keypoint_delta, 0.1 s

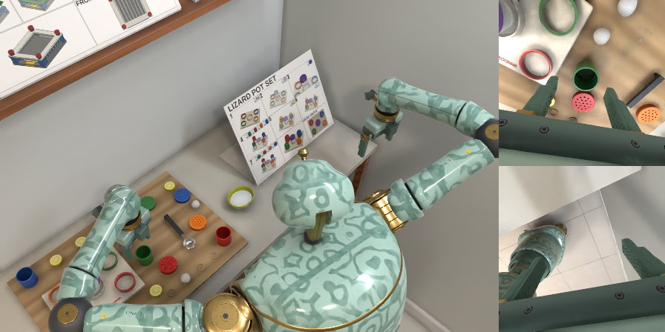R 392 1014 938, 0 100 -1, 81 1 58, 110. L -311 1098 631, -1 100 0, 47 1 89, 67. Base. Camera 1199, 0 77 64, 100 0 0

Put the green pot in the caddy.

R500500500 L504511504501500497505501505
